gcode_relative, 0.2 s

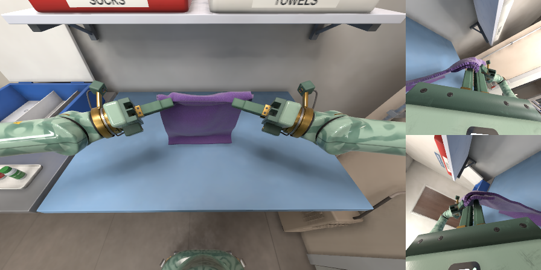R 485 -88 1019, 45 89 1, 61 -30 -73, 4. L 483 88 1021, 45 -89 1, -61 -30 73, 5. Base. Head 0 50. Camera 206 0 1230, 64 0 -77, 0 -100 0

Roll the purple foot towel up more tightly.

T1 G91 G1 X-0.2 Y0.6 Z0.5 A-7.9 B-15.7 C2.1 S0.0
T2 G91 G1 X-0.2 Y-0.1 Z-0.1 A7.8 B-15.6 C-2.1 S0.0
